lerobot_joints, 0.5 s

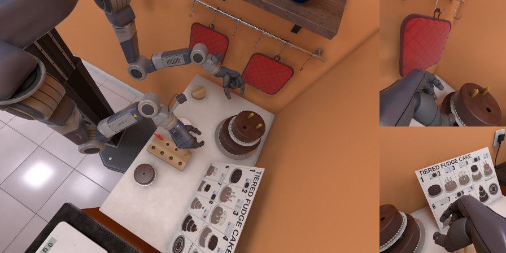R joints -2 7 -28 115 -35 -78 100, 507 -101 215, 62 38 -69, 52 -85 0, 13, tips 15 27 124, 15 66 125, 6 43 74, -10 40 66, -21 39 60. L joints -24 18 29 98 9 -52 49, 614 149 217, 53 -64 -56, -76 -65 0, 35, tips 15 -12 125, 15 -82 125, 6 -43 74, -10 -40 66, -21 -39 59. Torso joints 636. Base. Camera 461 -346 851, -1 40 -92, 96 25 10
{"right_j1.pos": -1.8, "right_j2.pos": 7.0, "right_j3.pos": -28.1, "right_j4.pos": 114.8, "right_j5.pos": -34.6, "right_j6.pos": -77.7, "right_j7.pos": 99.5, "right_grip.pos": 13, "right_thumb_x.pos": 15.5, "right_thumb_y.pos": 27.3, "right_thumb_z.pos": 124.3, "right_index_x.pos": 15.4, "right_index_y.pos": 66.4, "right_index_z.pos": 125.5, "right_middle_x.pos": 6.1, "right_middle_y.pos": 43.2, "right_middle_z.pos": 73.9, "right_ring_x.pos": -9.5, "right_ring_y.pos": 39.8, "right_ring_z.pos": 66.0, "right_little_x.pos": -21.0, "right_little_y.pos": 39.4, "right_little_z.pos": 59.7, "left_j1.pos": -23.7, "left_j2.pos": 17.8, "left_j3.pos": 29.5, "left_j4.pos": 97.9, "left_j5.pos": 8.7, "left_j6.pos": -52.2, "left_j7.pos": 49.5, "left_grip.pos": 37, "left_thumb_x.pos": 15.3, "left_thumb_y.pos": -12.1, "left_thumb_z.pos": 124.6, "left_index_x.pos": 15.0, "left_index_y.pos": -81.7, "left_index_z.pos": 125.3, "left_middle_x.pos": 6.3, "left_middle_y.pos": -43.4, "left_middle_z.pos": 73.8, "left_ring_x.pos": -9.9, "left_ring_y.pos": -39.9, "left_ring_z.pos": 65.8, "left_little_x.pos": -21.4, "left_little_y.pos": -39.2, "left_little_z.pos": 59.4, "t1.pos": 636.0, "forward.pos": 0.0, "left.pos": 0.0, "turn_left.pos": 0.0}

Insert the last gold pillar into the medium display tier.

{"right_j1.pos": 0.7, "right_j2.pos": -13.4, "right_j3.pos": -24.8, "right_j4.pos": 113.8, "right_j5.pos": -46.8, "right_j6.pos": -60.9, "right_j7.pos": 109.6, "right_grip.pos": 13, "right_thumb_x.pos": 15.4, "right_thumb_y.pos": 27.4, "right_thumb_z.pos": 124.3, "right_index_x.pos": 15.2, "right_index_y.pos": 66.0, "right_index_z.pos": 125.4, "right_middle_x.pos": 5.9, "right_middle_y.pos": 43.2, "right_middle_z.pos": 73.7, "right_ring_x.pos": -9.5, "right_ring_y.pos": 39.7, "right_ring_z.pos": 65.9, "right_little_x.pos": -20.8, "right_little_y.pos": 39.4, "right_little_z.pos": 59.8, "left_j1.pos": -23.7, "left_j2.pos": 17.9, "left_j3.pos": 29.5, "left_j4.pos": 97.8, "left_j5.pos": 8.7, "left_j6.pos": -52.1, "left_j7.pos": 49.5, "left_grip.pos": 37, "left_thumb_x.pos": 15.3, "left_thumb_y.pos": -12.0, "left_thumb_z.pos": 124.6, "left_index_x.pos": 14.9, "left_index_y.pos": -81.4, "left_index_z.pos": 125.3, "left_middle_x.pos": 6.3, "left_middle_y.pos": -43.4, "left_middle_z.pos": 74.6, "left_ring_x.pos": -9.9, "left_ring_y.pos": -39.9, "left_ring_z.pos": 65.6, "left_little_x.pos": -21.1, "left_little_y.pos": -39.2, "left_little_z.pos": 59.4, "t1.pos": 636.0, "forward.pos": 0.0, "left.pos": 0.0, "turn_left.pos": 0.0}
